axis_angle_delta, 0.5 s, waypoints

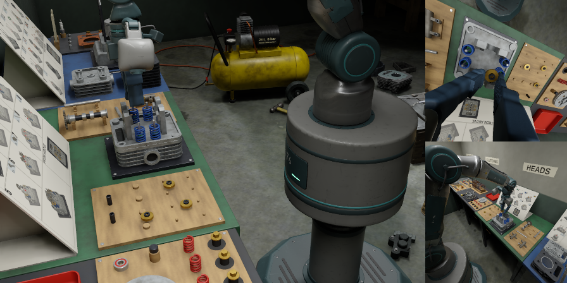R 572 39 146, 0 16 -99, -7 98 16, 23. Base. Camera 668 1071 635, -22 -83 -51, -96 27 -4

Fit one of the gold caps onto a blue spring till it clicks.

position: -2.2 -5.9 -2.4; rotation: -0.84 0.55 -0.02 0.5; gripper: 1.3
base: 0.0 0.0 0.0
